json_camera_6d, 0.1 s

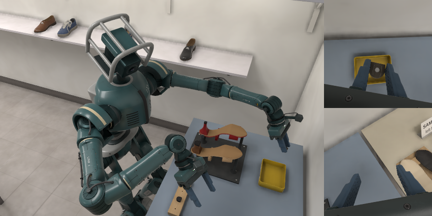R 145 298 878, 49 87 11, -70 46 -55, 70. L 532 167 1111, 41 86 30, -63 50 -60, 29. Base. Camera 1046, -1 -77 -63
{"right": {"position": [0.145, 0.298, 0.878], "rotation": [0.524, -0.189, -0.831, -0.700, 0.460, -0.546], "gripper": 0.070}, "left": {"position": [0.532, 0.167, 1.111], "rotation": [0.663, -0.061, -0.746, -0.625, 0.503, -0.596], "gripper": 0.029}, "base": [0.000, 0.000, 0.000]}

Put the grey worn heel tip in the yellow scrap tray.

{"right": {"position": [0.145, 0.296, 0.879], "rotation": [0.521, -0.192, -0.832, -0.701, 0.460, -0.545], "gripper": 0.070}, "left": {"position": [0.531, 0.166, 1.112], "rotation": [0.662, -0.064, -0.747, -0.625, 0.502, -0.597], "gripper": 0.001}, "base": [-0.002, 0.000, 0.002]}
